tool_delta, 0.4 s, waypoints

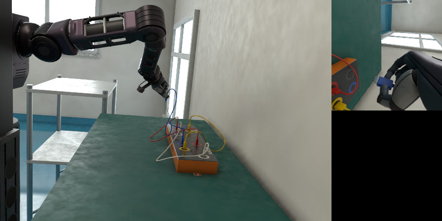R 23 196 1251, 69 69 22, -30 0 95, 5, tips 14 27 91, 15 50 93, 6 38 52, -9 36 47, -18 35 42. Base. Camera 376, 2 20 98, 100 -9 0

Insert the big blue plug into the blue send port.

R454522578517477513495t504525481i507471472m500500499r500501499l500500500 B500500500
